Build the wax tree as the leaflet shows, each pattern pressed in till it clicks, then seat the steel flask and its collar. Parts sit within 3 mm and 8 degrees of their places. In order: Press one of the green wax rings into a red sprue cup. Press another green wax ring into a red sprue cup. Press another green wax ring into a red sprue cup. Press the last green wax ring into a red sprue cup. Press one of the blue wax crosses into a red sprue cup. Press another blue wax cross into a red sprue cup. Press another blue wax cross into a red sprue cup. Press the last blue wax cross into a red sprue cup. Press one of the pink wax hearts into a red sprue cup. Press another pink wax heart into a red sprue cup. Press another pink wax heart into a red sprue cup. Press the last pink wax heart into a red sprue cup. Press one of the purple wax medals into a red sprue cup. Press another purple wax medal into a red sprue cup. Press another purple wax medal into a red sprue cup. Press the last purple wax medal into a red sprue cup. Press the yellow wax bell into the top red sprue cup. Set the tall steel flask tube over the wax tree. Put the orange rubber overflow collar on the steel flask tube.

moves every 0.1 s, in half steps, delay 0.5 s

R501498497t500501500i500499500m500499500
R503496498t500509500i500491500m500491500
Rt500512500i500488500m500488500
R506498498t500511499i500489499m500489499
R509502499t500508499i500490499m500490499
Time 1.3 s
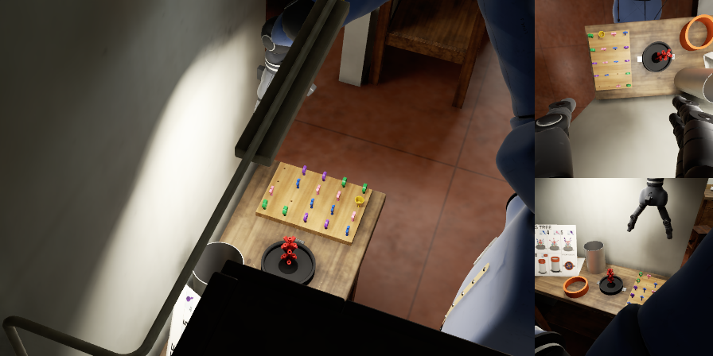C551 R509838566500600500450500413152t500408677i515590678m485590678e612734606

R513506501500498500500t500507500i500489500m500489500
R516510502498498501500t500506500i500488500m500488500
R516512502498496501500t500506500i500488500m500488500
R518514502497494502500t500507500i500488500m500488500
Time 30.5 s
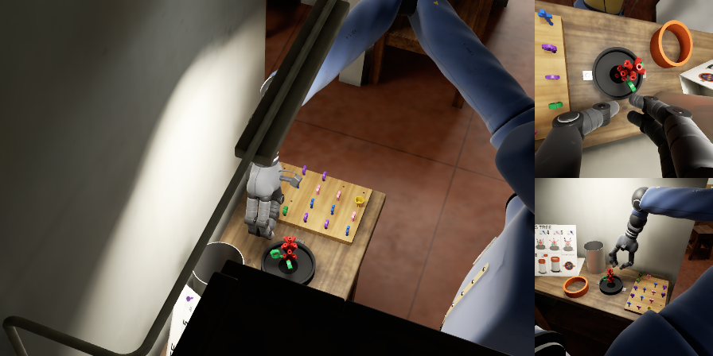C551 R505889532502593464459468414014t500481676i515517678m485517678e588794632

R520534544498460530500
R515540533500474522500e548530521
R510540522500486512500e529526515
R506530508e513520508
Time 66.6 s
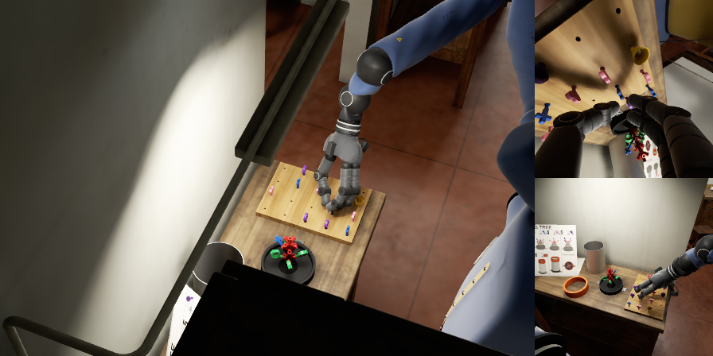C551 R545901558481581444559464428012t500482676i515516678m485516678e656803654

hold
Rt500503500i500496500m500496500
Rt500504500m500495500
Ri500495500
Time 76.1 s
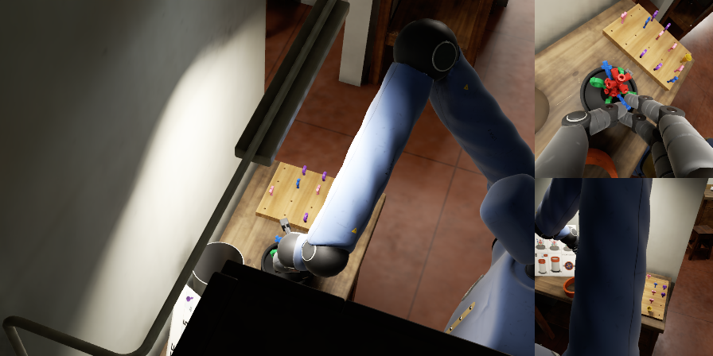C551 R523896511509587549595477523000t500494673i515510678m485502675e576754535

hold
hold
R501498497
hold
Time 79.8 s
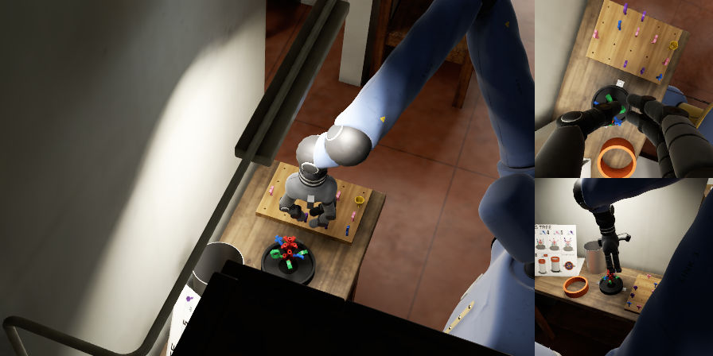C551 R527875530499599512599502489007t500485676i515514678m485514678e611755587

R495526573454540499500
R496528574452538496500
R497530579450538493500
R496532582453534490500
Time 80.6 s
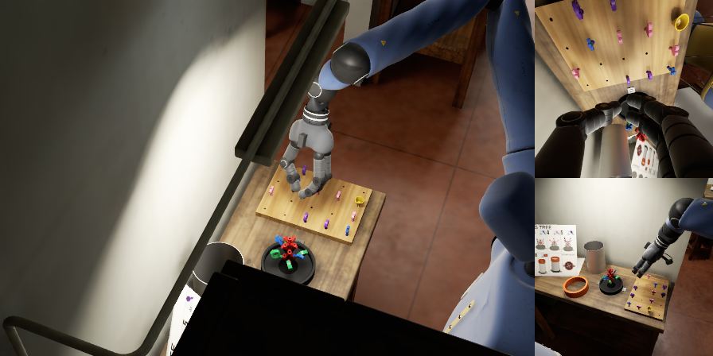C551 R525885558485589457578484439007t500485676i515514678m485514678e642799639

R499522513500500500500
R501512502
hold
hold
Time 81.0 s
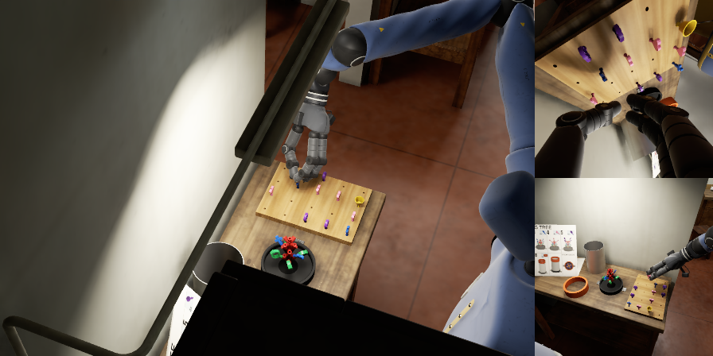C551 R524892575480575437562461433007t500485676i515514678m485514678e655819649

hold
hold
R499508496500502500500t500497500i500503500m500503500
R498516497500504500500
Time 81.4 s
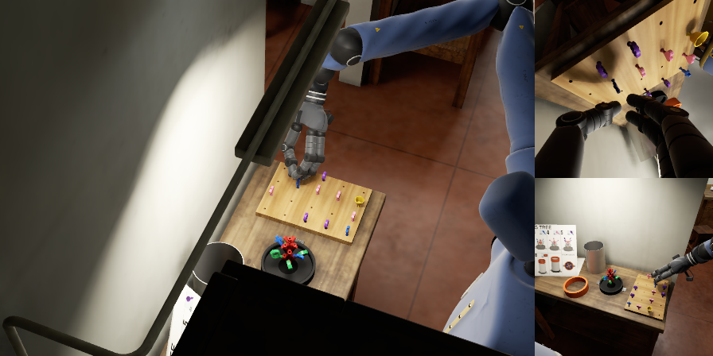C551 R524897580479574436561459433007t500485676i515514678m485514678e656823650

R499522498500504500500t500498500m500502500
R501522497
R501522497503502501500
R501518497
R501510497
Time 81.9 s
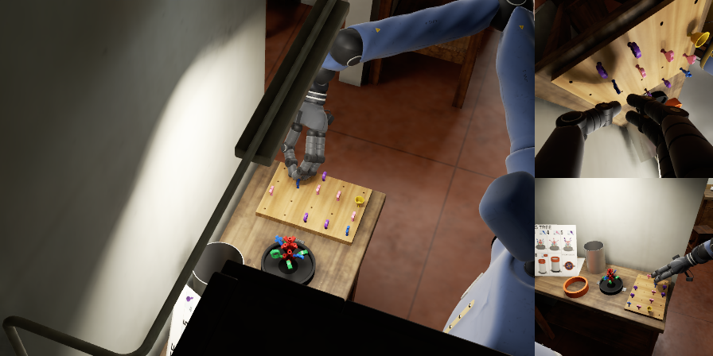C551 R524898580479574436561459432008t500484676i515514678m485514678e656823651

hold
hold
hold
Rt500504500i500495500m500495500
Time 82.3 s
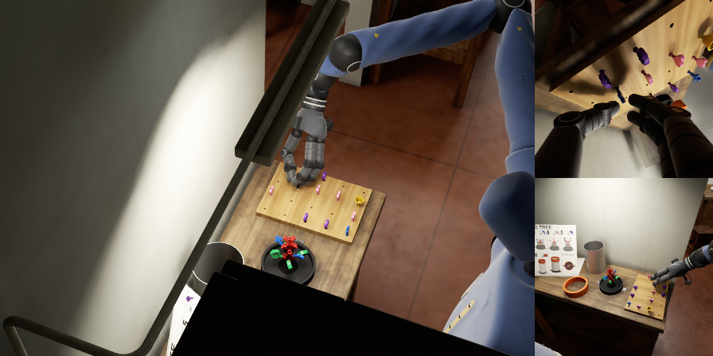C551 R523903580478574437560459431012t500482676i515516678m485516678e655826651

hold
Rt500504500i500495500m500495500
Rt500504500i500495500m500495500
Rt500504500i500495500m500495500
Rt500504500
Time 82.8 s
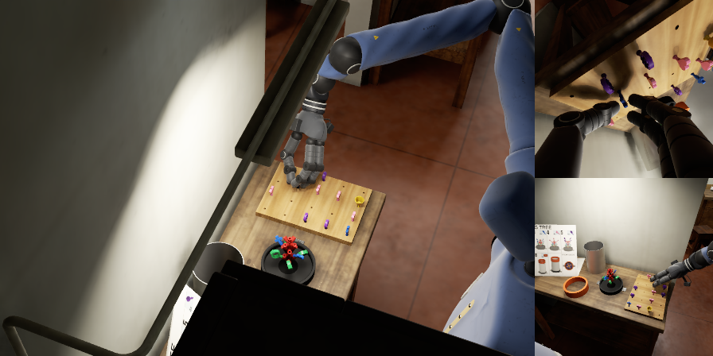C551 R523905580478575437559459430012t500482676i515516678m485516678e655826651

R501490497t500500499i500499500m500499500
R501476497t500509496i500491496m500493497e505488497
R501456497t500519490i500483492m500486493
R501434497t500526485i500478488m500481489
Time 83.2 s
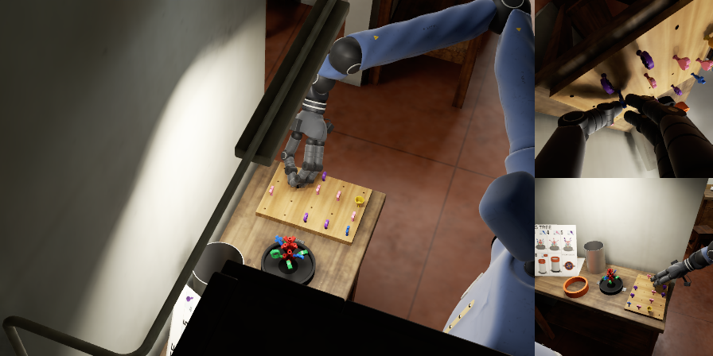C551 R523905580478575437559459430001t500487676i515510678m485510678e655826651

R502414496t500523487i500478488m500484491
R504398495t500522488i500476488m500485492e511466488
R508384487501500497500e510452482
R519380478504500492500e507442478
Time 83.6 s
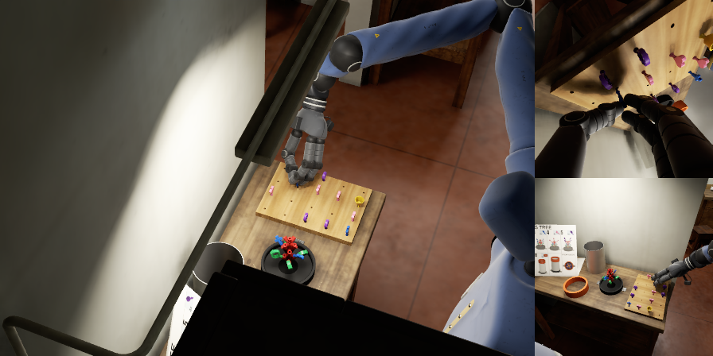C551 R524902580477575437559459430000t500490675i515509678m485505677e656825651

R530384466508502487500e498436472
R538388456511504481500e494424466
R537402444515504478500e481416457
R527422432516504477500e468416454
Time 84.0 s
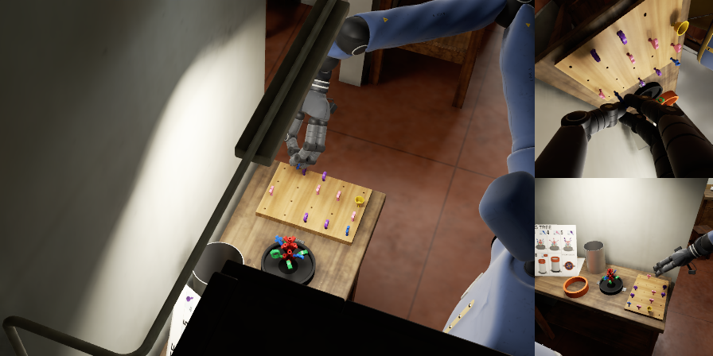C551 R524883580477575438559460430000t500493674i515508678m485502675e658819649

R510446417516504477500e444420451
R490468401515504476500e420422445
R474484388517506475500e400424436
R467494381520506475500e388428428
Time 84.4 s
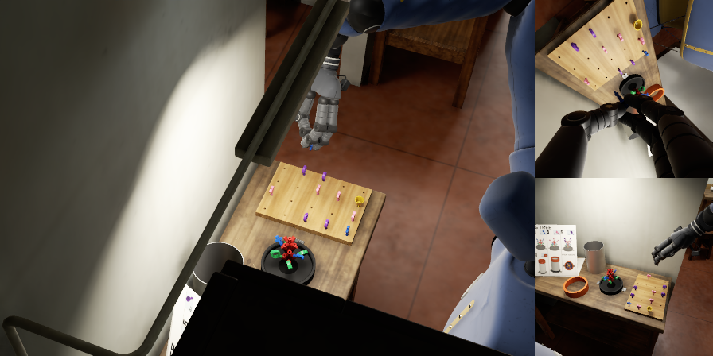C551 R531859573483580443553459426000t500493674i515509678m485502675e659805643

R467496378520506475500e384432418
R468496382519506478500
R469498384519508478500e381454411
R467504388518508481500t500521489i500476487
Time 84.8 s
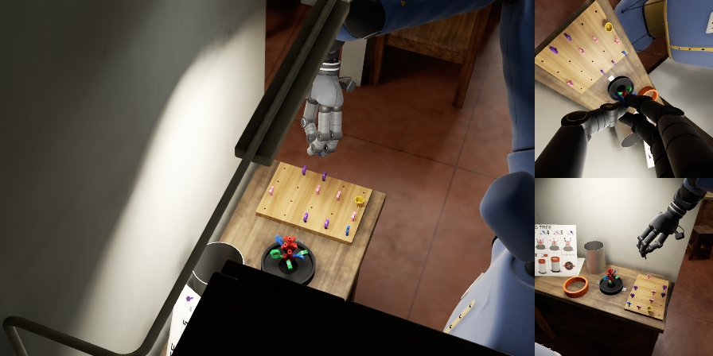C551 R532850555495588453543460419000t500493674i515509678m485502675e648788633

R463518400518506481500
R462536420517506482500
R460560443518508483500
R456584466518508483500e408498415
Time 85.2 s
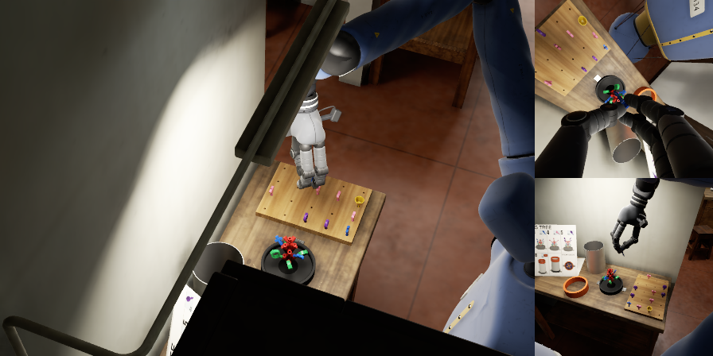C551 R525849531509594467533466412000t500493674i515509678m485502675e623772614

R452598479518506483500e411506415
R451604484516506487500e409526431
R457598490512504492500e420542462
R468586495e438544486
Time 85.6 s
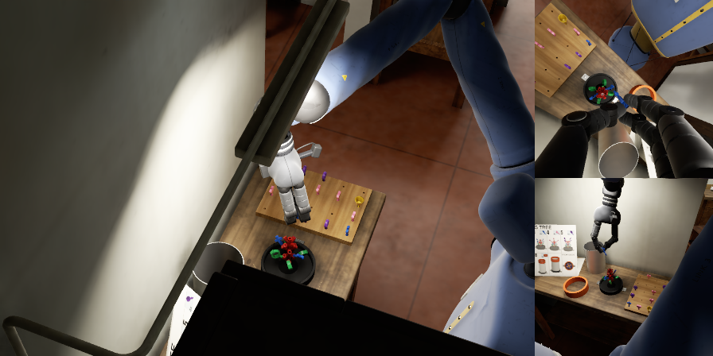C551 R517855512521595479523474406000t500493674i515509678m485502675e599765593

R484566501503500501500
R500546507
R507528507i500475487
R509516506
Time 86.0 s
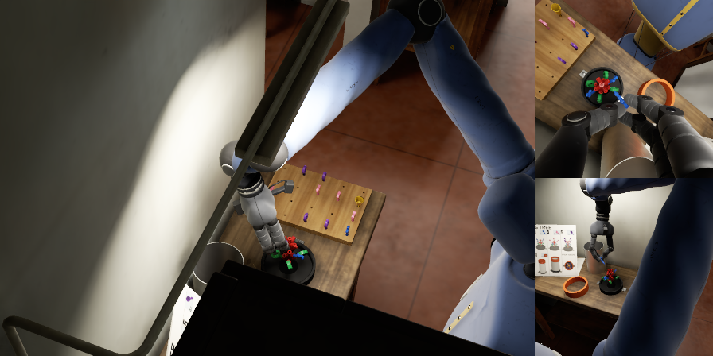C551 R507876508532594489516483403000t500493674i515509678m485502675e579767576

R508506504
R506502501
R504502499
hold
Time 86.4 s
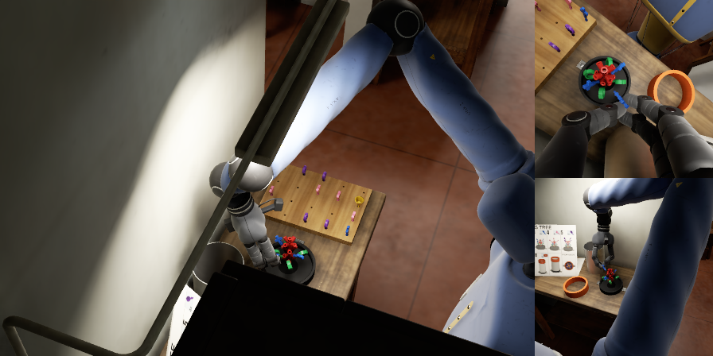C551 R504890509533594491516485402000t500493674i515509678m485502675e570774575

R502500499
hold
hold
hold
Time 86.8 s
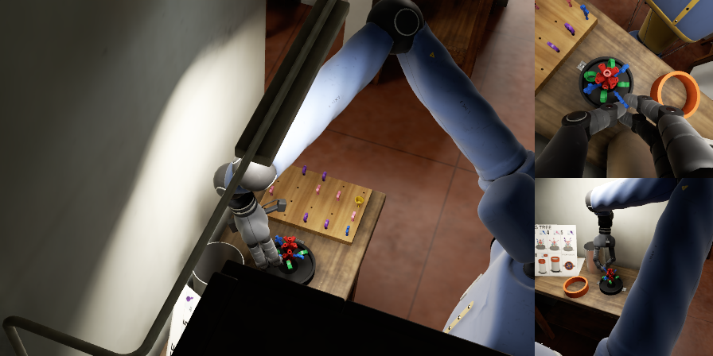C551 R506892510532594491516485402000t500493674i515508678m485502675e570776578

Rt500520490i500474486
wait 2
R503498501496506498500
R504500502494510494500
R504504507495508496500
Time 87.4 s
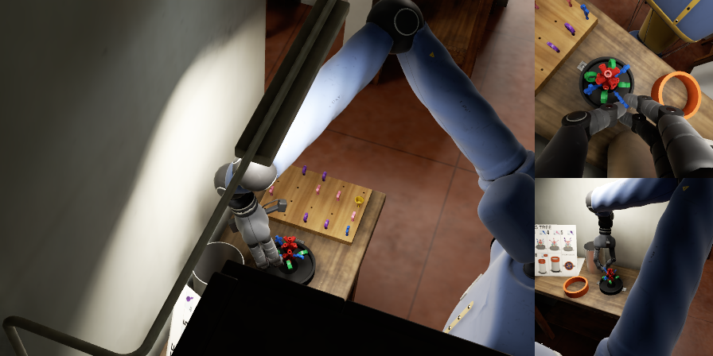C551 R506892511532594491516485402000t500493674i515508678m485502675e570776578

R506506506
R509508503
R509508503
hold
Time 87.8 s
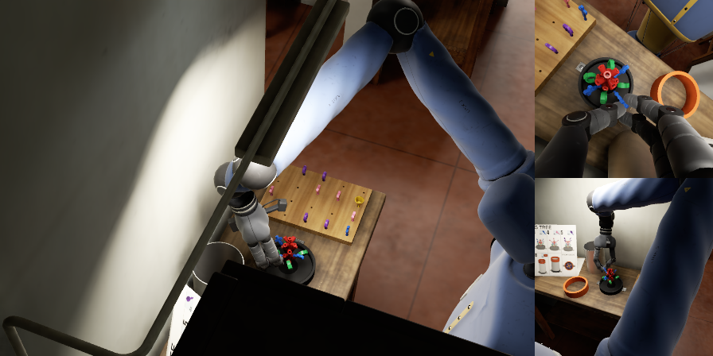C551 R506892511533594488513483402000t500493675i515508678m485501675e571777580

R503500501
hold
hold
R506502501
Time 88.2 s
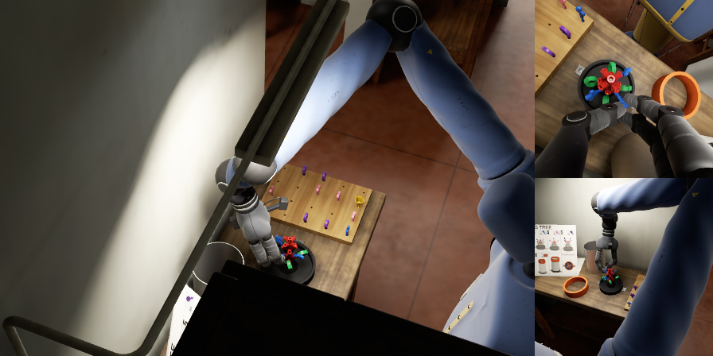C551 R508894513534593486511481402000t500493675i515508678m485501675e571780584

R508506504
R509508506
R510510508i500473485
R510510508
R509506503t500522487i500476488m500485492
